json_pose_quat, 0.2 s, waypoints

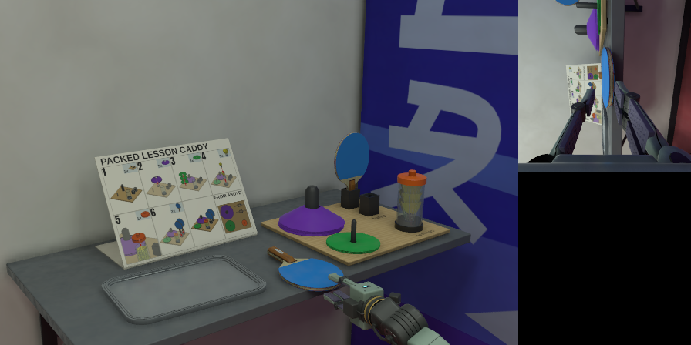R 701 -150 18, 70 -71 -8, -5 6 -100, 32. Base. Camera 450 1144 643, 31 -92 -26, -95 -32 0
{"arm": {"position": [0.701, -0.150, 0.018], "rotation": [0.260, -0.279, 0.681, -0.625], "gripper": 0.032}, "base": [0.000, 0.000, 0.000]}

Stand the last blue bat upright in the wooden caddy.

{"arm": {"position": [0.711, -0.162, 0.007], "rotation": [0.263, -0.274, 0.692, -0.614]}}
